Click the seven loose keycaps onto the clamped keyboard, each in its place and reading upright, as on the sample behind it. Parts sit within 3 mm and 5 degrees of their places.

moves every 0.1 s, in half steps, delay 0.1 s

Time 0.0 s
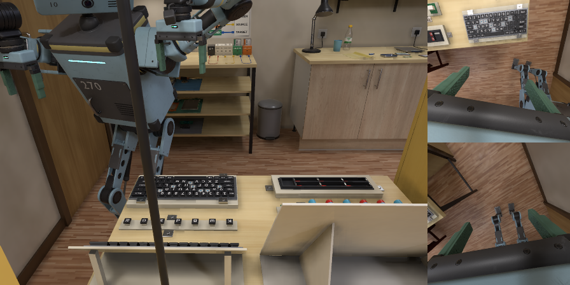C527 R359564456499600500406499534110e294525494 L478545447500600499406500534110e516504512

hold
B500501501
B501504504
B502507507
B503511511
B504515515
B504518518
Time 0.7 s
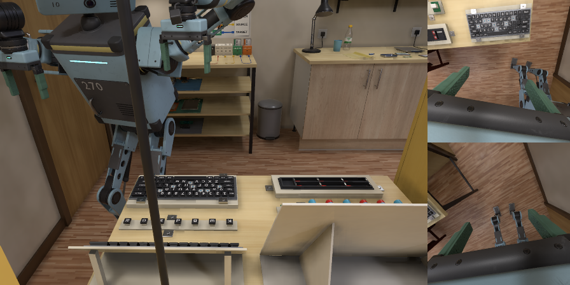C527 R363564454499600500405499532110e298525491 L482545447500600499405500532110e520503513

B505521521
B506524524
B506527527
B507530530
B507532532
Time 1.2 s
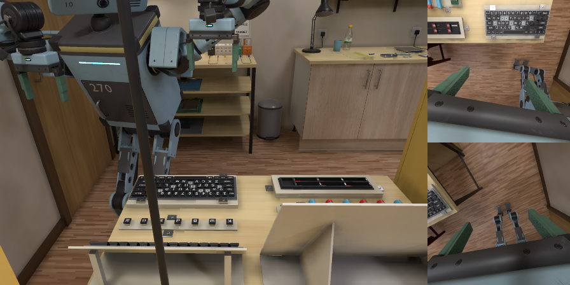C527 R382564445499600500403499524110e314525476 L501545448500600499403500524110e533504517

B508534534
B508536536
B508537537
B508538539
B509539539
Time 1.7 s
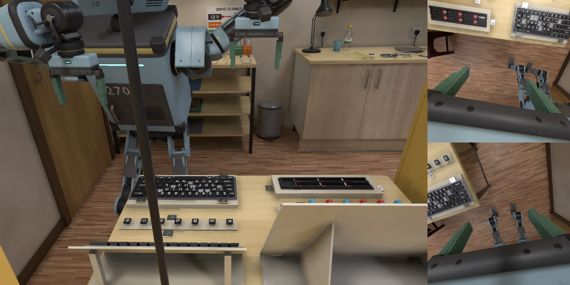C527 R417564433499600500401499510110e348525453 L535545454500600499400500510110e558504528

B509539539
B509539539
B508539539
B508539539
B508537538
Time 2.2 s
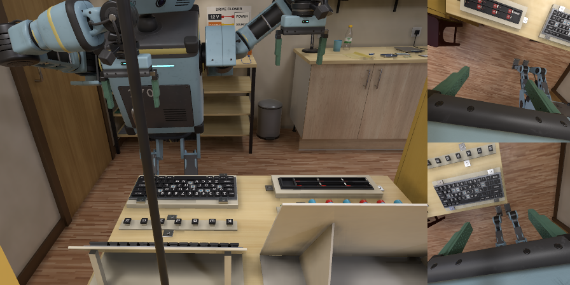C527 R454564427499600500400499495110e383525436 L567545464500600499400500495110e580504542

B508535536
B508534534
B508532532
B507530530
B506528527
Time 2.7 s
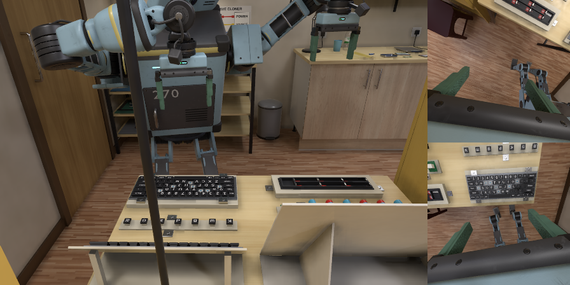C527 R484564426499600499401499484110e409525428 L592545477500600499401500483110e593504553

B506525524
B505521522
B504518519
B504515515
B503511511
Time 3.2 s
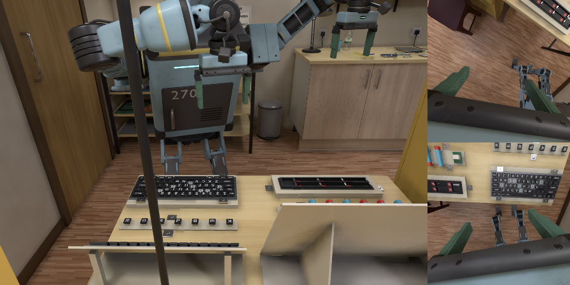C527 R507564428499600499403499475110e431525423 L610545488500600499403500474110e604504564

B502508508
hold
hold
hold
hold
